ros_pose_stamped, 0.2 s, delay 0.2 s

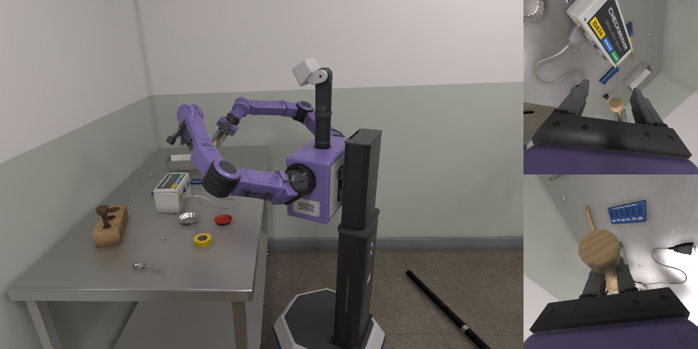R 594 -14 215, 47 45 -76, -74 -26 -62, 23. L 529 238 265, 49 -39 -78, 77 -23 60, 75. Base. Camera -412 1219 677, 48 -79 -38, -86 -51 -4
right_pose: {position: {x: 0.5940, y: -0.0137, z: 0.2149}, orientation: {x: -0.790, y: 0.504, z: -0.082, w: 0.340}}
right_gripper: {position: 0.0231}
left_pose: {position: {x: 0.5290, y: 0.2382, z: 0.2648}, orientation: {x: 0.778, y: 0.533, z: 0.101, w: 0.317}}
left_gripper: {position: 0.0745}
base: {forward: 0.0000, left: 0.0000, turn_left: 0.000}

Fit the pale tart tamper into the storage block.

right_pose: {position: {x: 0.5555, y: 0.0575, z: 0.2336}, orientation: {x: -0.716, y: 0.562, z: 0.010, w: 0.414}}
right_gripper: {position: 0.0002}
left_pose: {position: {x: 0.5178, y: 0.1722, z: 0.2834}, orientation: {x: 0.714, y: 0.578, z: 0.017, w: 0.394}}
